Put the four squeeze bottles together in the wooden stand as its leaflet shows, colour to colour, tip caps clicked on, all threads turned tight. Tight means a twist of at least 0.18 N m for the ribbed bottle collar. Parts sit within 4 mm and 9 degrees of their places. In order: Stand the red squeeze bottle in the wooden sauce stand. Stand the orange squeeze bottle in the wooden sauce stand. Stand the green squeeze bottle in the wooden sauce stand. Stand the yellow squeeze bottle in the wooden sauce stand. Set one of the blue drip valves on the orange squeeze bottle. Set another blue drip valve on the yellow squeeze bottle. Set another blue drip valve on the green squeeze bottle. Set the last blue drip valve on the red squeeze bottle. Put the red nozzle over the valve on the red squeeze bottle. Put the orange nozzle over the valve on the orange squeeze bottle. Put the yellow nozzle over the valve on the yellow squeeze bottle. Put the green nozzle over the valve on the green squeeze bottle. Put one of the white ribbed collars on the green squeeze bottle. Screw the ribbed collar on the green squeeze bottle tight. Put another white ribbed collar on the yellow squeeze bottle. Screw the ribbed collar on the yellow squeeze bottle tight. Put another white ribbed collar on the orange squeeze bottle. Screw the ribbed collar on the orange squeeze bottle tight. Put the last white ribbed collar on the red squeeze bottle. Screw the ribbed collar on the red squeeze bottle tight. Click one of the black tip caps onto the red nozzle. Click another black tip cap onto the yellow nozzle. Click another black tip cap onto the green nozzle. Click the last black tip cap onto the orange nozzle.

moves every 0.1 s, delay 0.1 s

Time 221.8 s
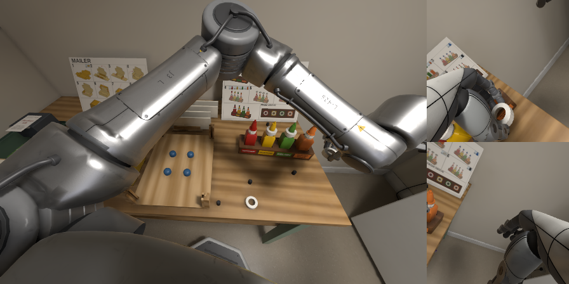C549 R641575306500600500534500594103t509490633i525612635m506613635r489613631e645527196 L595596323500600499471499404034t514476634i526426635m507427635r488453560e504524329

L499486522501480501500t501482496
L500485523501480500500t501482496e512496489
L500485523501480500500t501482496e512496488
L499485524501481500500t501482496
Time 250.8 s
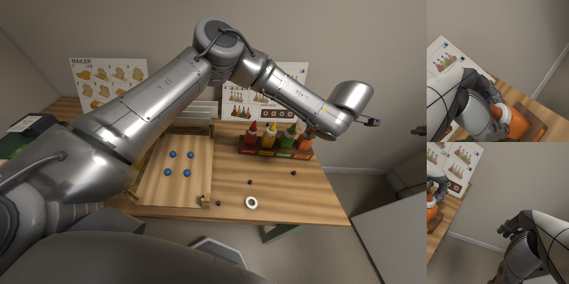C549 R641576306500600500534500594103t509490633i525612635m506613635r489613631e645527196 L596605348499600500435499424033t514475634i526427635m506425635r489456566e492531338

L498499500499550499500t503468489r500499497
L498499501499549499500t503468489r500499497
L498499501499545499500t503468489r500499497
L498499501499542499500t502468489r500499498
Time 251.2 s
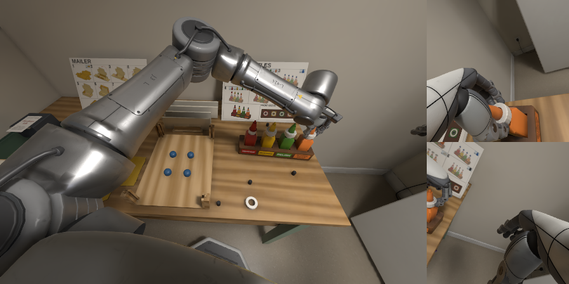C549 R641576306500600500534500594103t509490633i525612635m506613635r489613631e645527196 L596605348499600501403499476033t514475634i526427635m506425635r489455562e485533343

L499499501499539499500t502468489e503537504
L499499501499537499500t502468489r500498499
L498499500499532500500t502468489
L498499500499525500500t502468489i498518494
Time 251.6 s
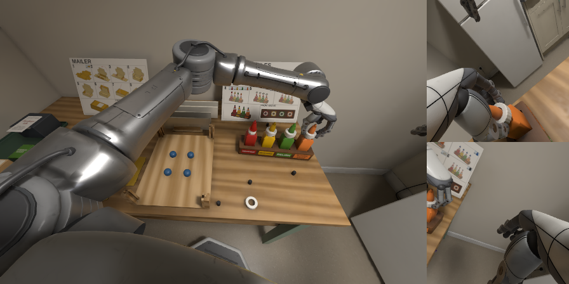C549 R641576306500600500534500594103t509490633i525612635m506613635r489613631e645527196 L596605348500600500406500534033t514475634i526427636m506425635r489453560e487546343

L499499500500516500500t502468489
L499499500500508500500t502468489
Lt502468490
Lt502469490
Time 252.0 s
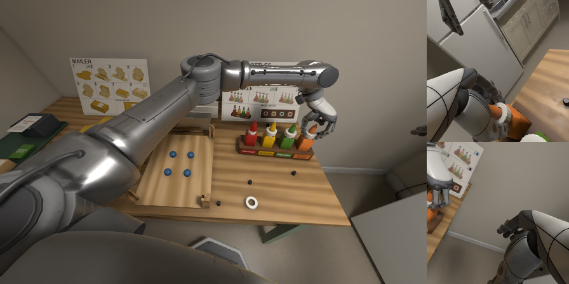C549 R641576306500600500534500594103t509490633i525612635m506613635r489613631e645527196 L596605349500600500411500546032t514475634i527427635m505425635r489453560e490549342

Lt501469490
L498499499500500500500t501469490
Lt501469490
Lt501469490m501516494
L499499500t501469490
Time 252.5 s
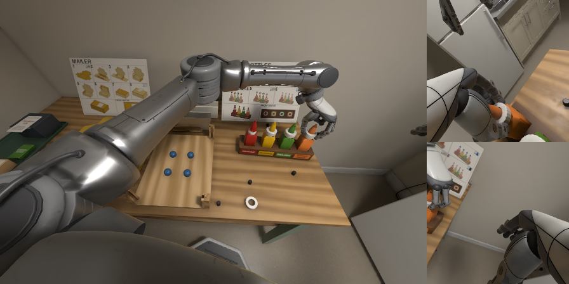C549 R641576306500600500534500594103t509490633i525612635m506613635r489613631e645527196 L596605348500600500411500545032t514475634i527427635m505425635r489453560e489548342

Lt501472491i497516495m501515494
L499499500500502500500t500487497i498507498m501507498
L499499500500503500500t500501500i500499500m499500500
L498499500500503500500m500499500
Lm500499500
